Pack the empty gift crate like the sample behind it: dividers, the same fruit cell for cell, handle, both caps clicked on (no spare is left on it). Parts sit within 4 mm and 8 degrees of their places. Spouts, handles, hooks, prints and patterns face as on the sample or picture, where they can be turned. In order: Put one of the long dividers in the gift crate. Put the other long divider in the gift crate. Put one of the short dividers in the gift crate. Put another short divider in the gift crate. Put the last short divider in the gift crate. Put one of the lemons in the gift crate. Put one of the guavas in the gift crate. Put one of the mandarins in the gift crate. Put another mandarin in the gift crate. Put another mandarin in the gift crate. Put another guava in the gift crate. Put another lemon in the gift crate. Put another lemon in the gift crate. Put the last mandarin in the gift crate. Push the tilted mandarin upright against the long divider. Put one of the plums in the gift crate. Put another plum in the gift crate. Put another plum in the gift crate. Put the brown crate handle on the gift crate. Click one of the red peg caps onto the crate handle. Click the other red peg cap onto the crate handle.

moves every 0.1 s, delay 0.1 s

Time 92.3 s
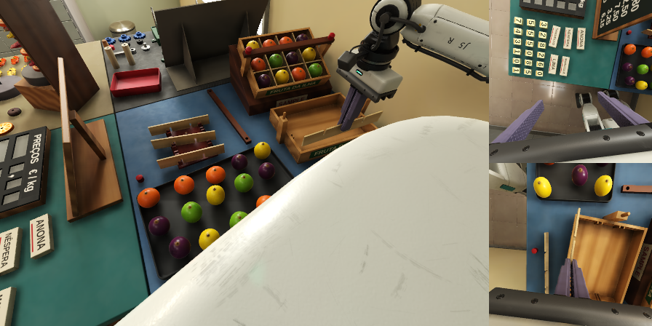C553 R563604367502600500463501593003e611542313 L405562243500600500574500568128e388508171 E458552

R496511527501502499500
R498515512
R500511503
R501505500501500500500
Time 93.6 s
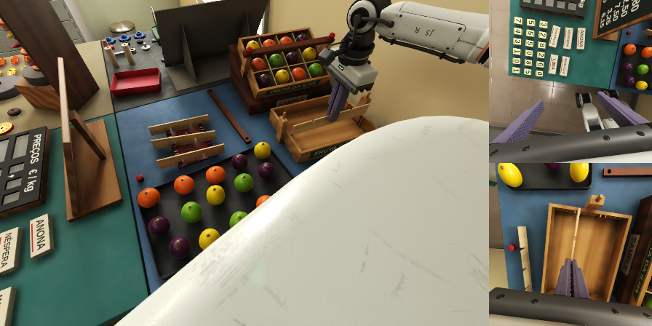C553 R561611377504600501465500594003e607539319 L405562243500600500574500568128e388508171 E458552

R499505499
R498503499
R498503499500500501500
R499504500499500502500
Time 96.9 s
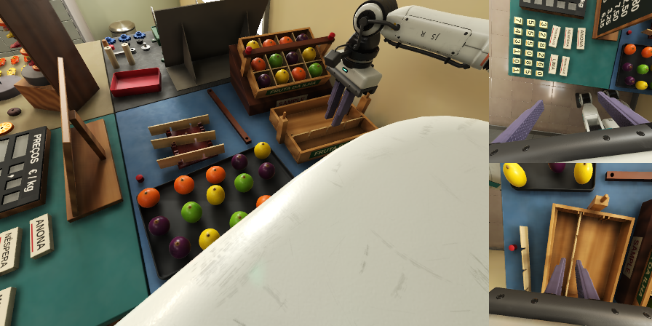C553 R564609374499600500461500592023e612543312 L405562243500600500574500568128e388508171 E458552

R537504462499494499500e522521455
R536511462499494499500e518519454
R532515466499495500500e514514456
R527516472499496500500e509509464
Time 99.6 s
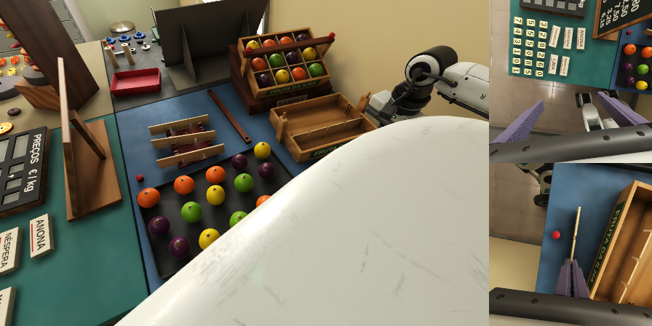C553 R586624352501600500452500587003e622553286 L405562243500600500574500568128e388508171 E458552

R498484502
R495477506
R490471514500501500500e496495519
R483468524500503499500e492495531
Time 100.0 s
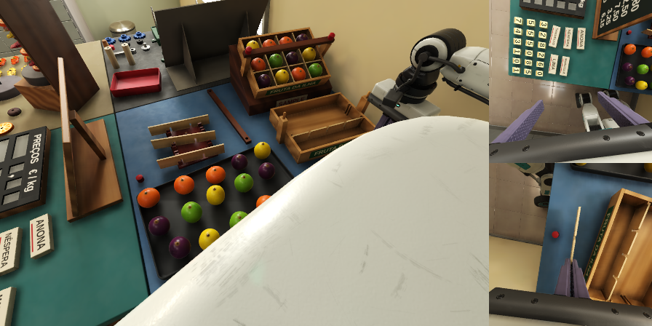C553 R583614355500600500452500588003e621551290 L405562243500600500574500568128e388508171 E458552

R478468531500503499500
R475470535500503499500
R474472535501503499500
R474473535501503499500
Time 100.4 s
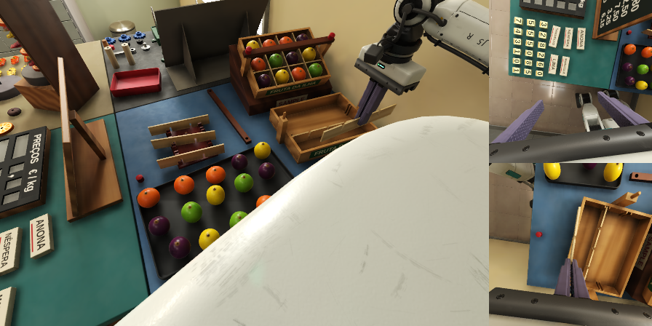C553 R573600369502600500457501590003e614544308 L405562243500600500574500568128e388508171 E458552

R474474536501503500500
R474475537501503499500
R475488534501503499500
R478512530501503499500
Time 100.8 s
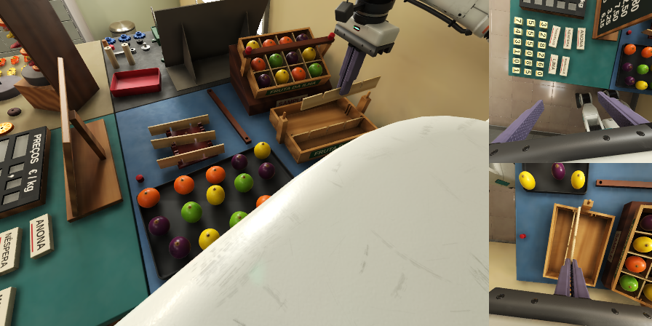C553 R561591385503600500461501592003e602535324 L405562243500600500574500568128e388508171 E458552

R485531522501503499500
R492539512502502500500
R498535505502502500500
R500524501
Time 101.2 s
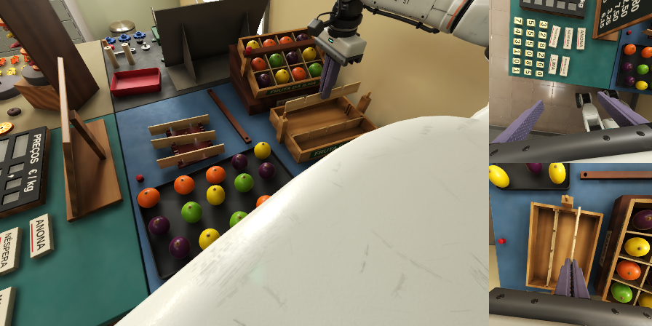C553 R556606391505600501465500594003e596534329 L405562243500600500574500568128e388508171 E458552

R500514500
hold
hold
hold
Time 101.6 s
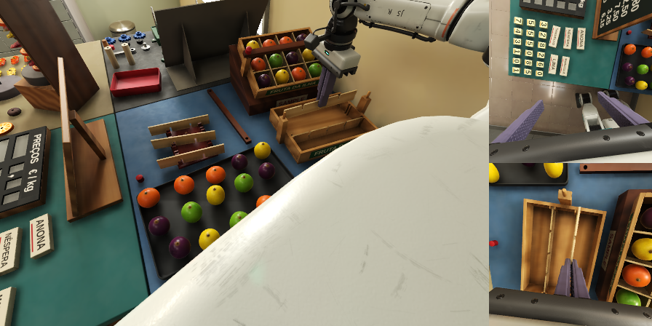C553 R556609391504600502465500594003e596535329 L405562243500600500574500568128e388508171 E458552

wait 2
R501502500
R501505500
R501506500
R500506500
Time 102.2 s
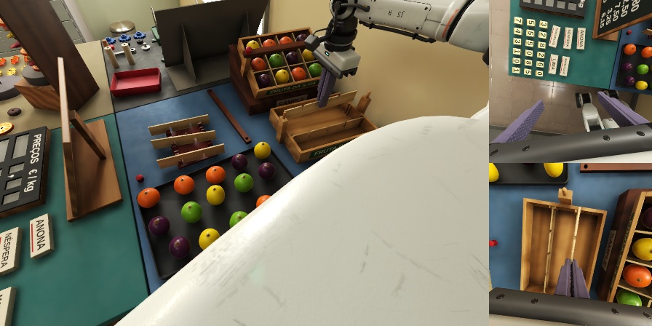C553 R556611392504600502465500594003e596535329 L405562243500600500574500568128e388508171 E458552

R500506499
R499505499
R497503499
R497503499499500501500
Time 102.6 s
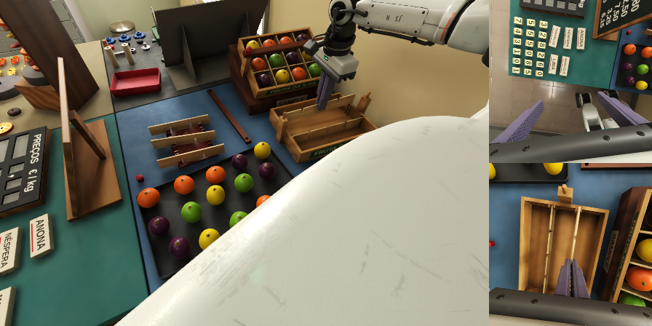C553 R556613391504600502465500594003e596535329 L405562243500600500574500568128e388508171 E458552

R499504500499500502500
R500505500499500502500
R500506500
R500506500500500501500
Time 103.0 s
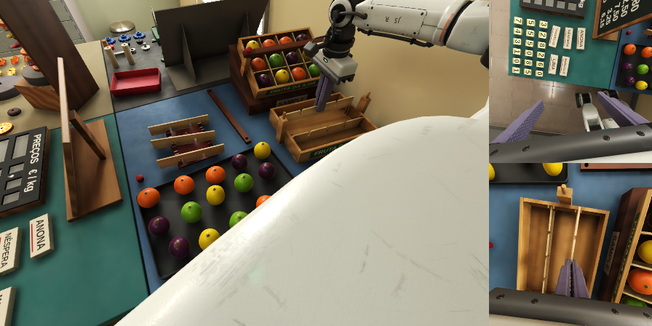C553 R556615391502600500465501594003e596536330 L405562243500600500574500568128e388508171 E458552

R500505500500500502500
R500505500
R500505500
R500506500
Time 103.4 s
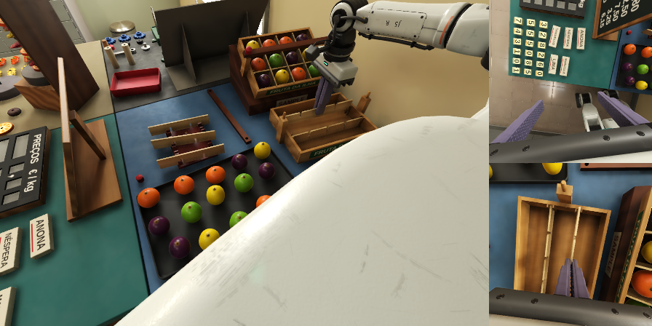C553 R556617391500600500465500594003e596536329 L405562243500600500574500568128e388508171 E458552

R500506500
R500505500
R500505500
R500506500
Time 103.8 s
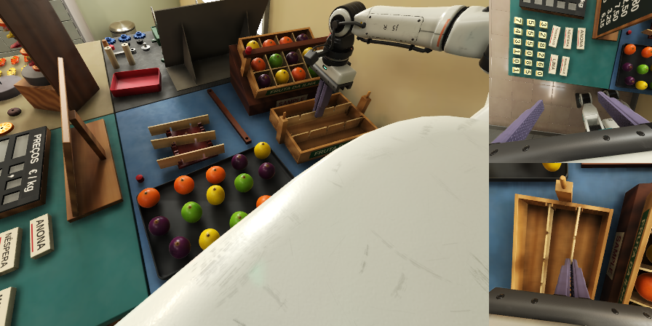C553 R556620391500600500465500594003e596536330 L405562243500600500574500568128e388508171 E458552

R500506500
R500505500
R500503500
R500502500
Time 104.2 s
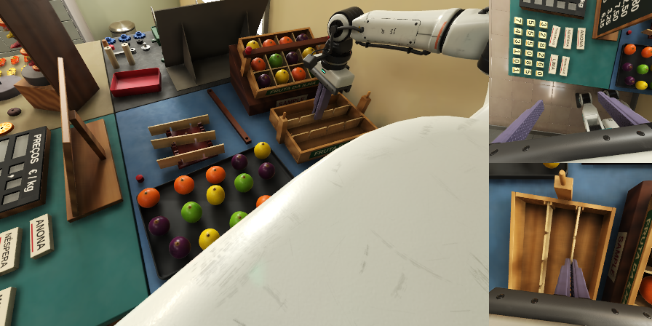C553 R556622391500600500465500594003e595536330 L405562243500600500574500568128e388508171 E458552

hold
hold
hold
R500500500499500500517
hold
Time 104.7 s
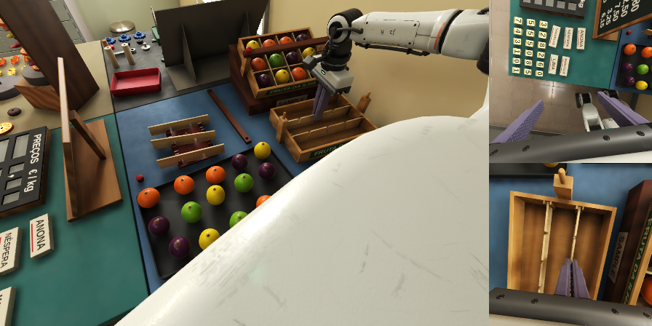C553 R556622391501600500465500594003e595536330 L405562243500600500574500568128e388508171 E458552

hold
hold
R500497500
R501491500
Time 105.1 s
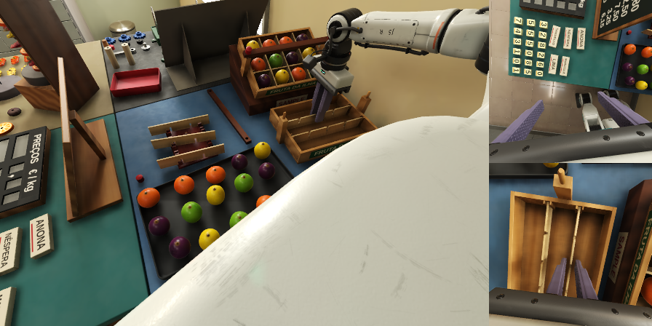C553 R556622391501600499465501594020e595536330 L405562243500600500574500568128e388508171 E458552

R498481500
R492470498
R480468497
R465475494
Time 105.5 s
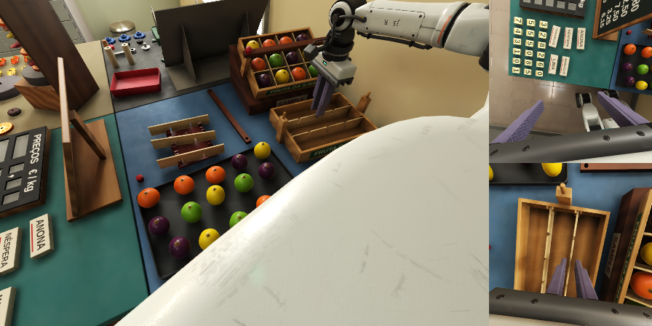C553 R553612391500600500465500594020e595535330 L405562243500600500574500568128e388508171 E458552

R454484493500500500500
R450493492
R450499491
R450502490
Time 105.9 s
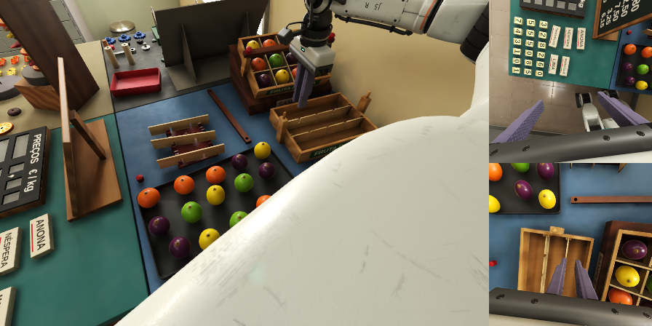C553 R533606387501600500465500594020e585533336 L405562243500600500574500568128e388508171 E458552

R450503488e471494514
R450503486
R451502484500501501500
R452503481
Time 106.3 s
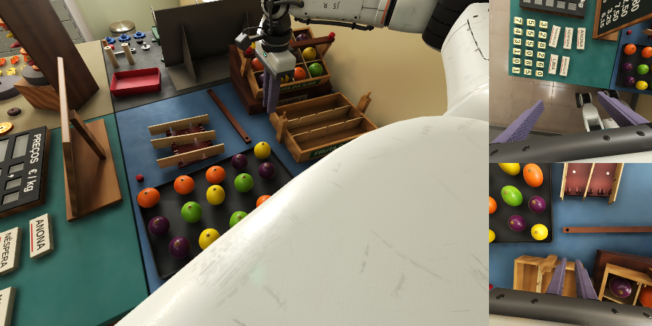C553 R511607381501600500465501594020e572531342 L405562243500600500574500568128e388508171 E458552

R454503478
R455502476
R456502474e471496505
R458503471
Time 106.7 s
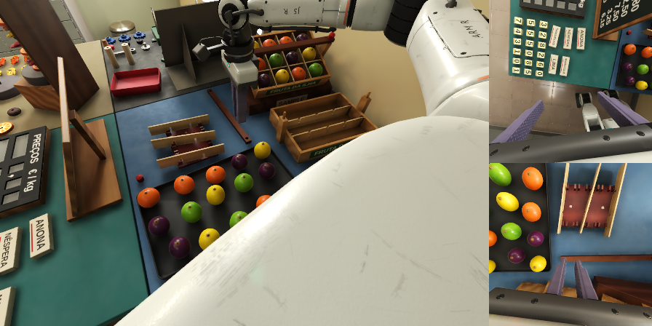C553 R490609371500600500466501594020e558531345 L405562243500600500574500568128e388508171 E458552

R459502470
R459503469
R461505471
R465508474500501501500
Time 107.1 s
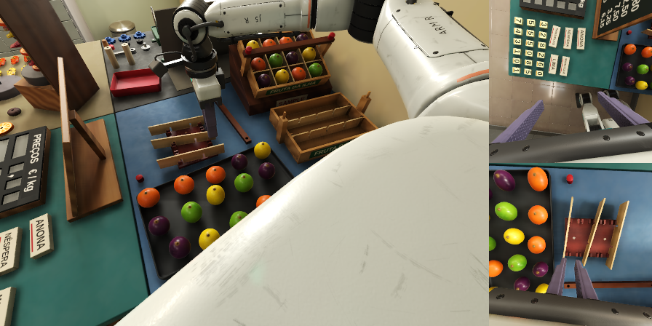C553 R472610357500600500466500594020e543531346 L405562243500600500574500568128e388508171 E458552

R475511481
R487512491
R496509498
R499505500
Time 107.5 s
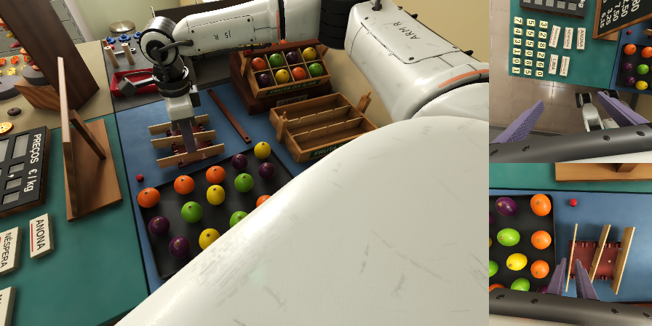C553 R463615350500600500467500594020e537533345 L405562243500600500574500568128e388508171 E458552

R500501500
hold
hold
R500503500
R499507500
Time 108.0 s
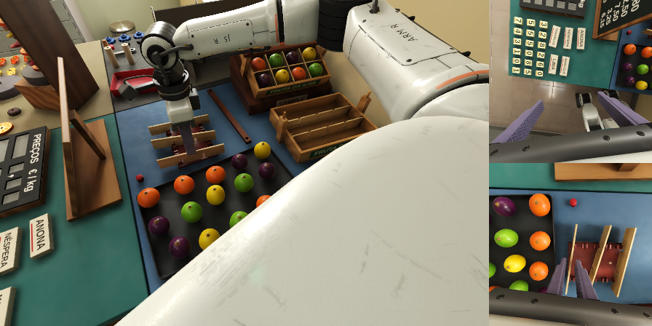C553 R463615350500600500467500594020e537533345 L405562243500600500574500568128e388508171 E458552

R499512500
R500514501500499500500
R500512501
R500508500e497501501
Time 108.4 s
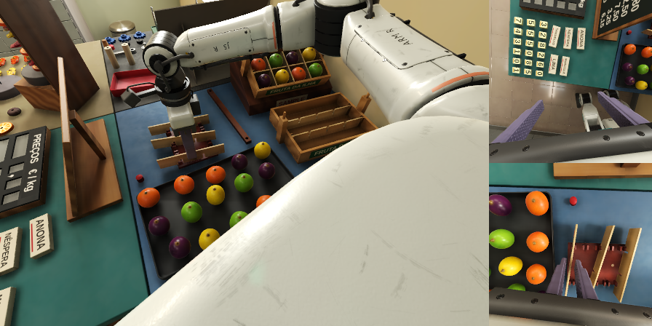C553 R463621350500600500466500594020e536536345 L405562243500600500574500568128e388508171 E458552

R500504500e498498500
hold
R500500500
hold
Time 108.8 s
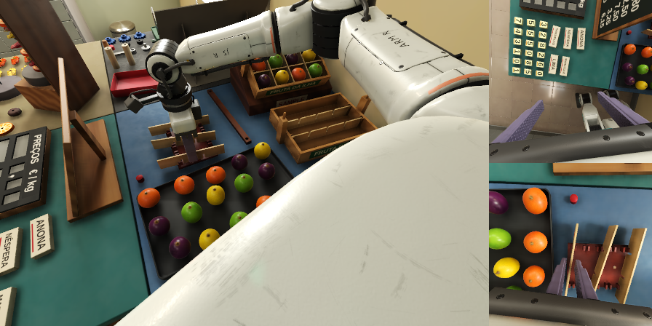C553 R462623350500600500466500594020e535536345 L405562243500600500574500568128e388508171 E458552

R500500500500500500480
hold
hold
hold
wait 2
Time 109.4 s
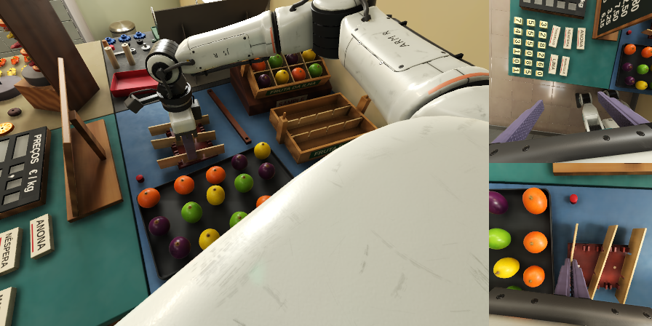C553 R462623350500600500466500594003e535536345 L405562243500600500574500568128e388508171 E458552

R500499500
R500494500
R501487500
R502478500500501500500
R505471500500502500500
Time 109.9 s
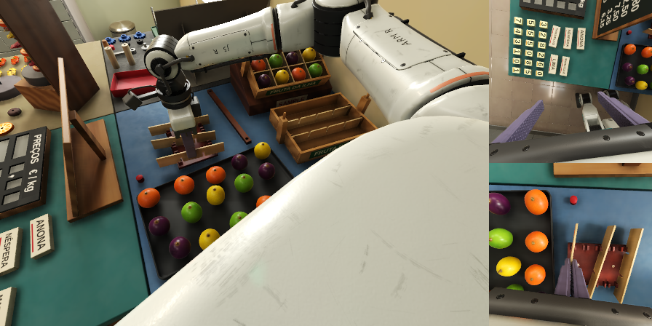C553 R463619351500600500466500594003e537533345 L405562243500600500574500568128e388508171 E458552

R518467502500507499500
R532467504500512499500
R542474505499515499500
R547482505499517499500
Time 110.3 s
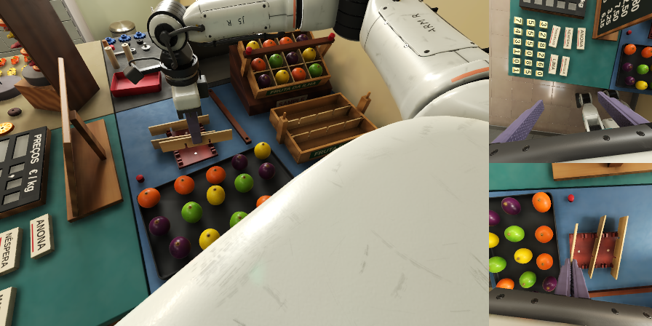C553 R473604352500600500479500598003e550528346 L405562243500600500574500568128e388508171 E458552

R548488506500517499500
R549490506500517499500
R550492507499518498500
R550492508499518498500
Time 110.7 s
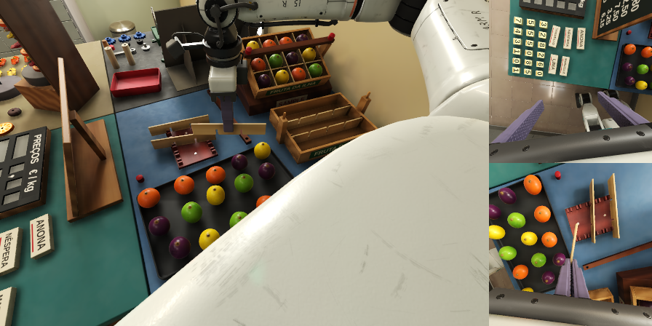C553 R495599355500600500506500600003e571528342 L405562243500600500574500568128e388508171 E458552

R549491509499518499500
R548491512500517499500
R548491514500517498500
R547491515500518498500
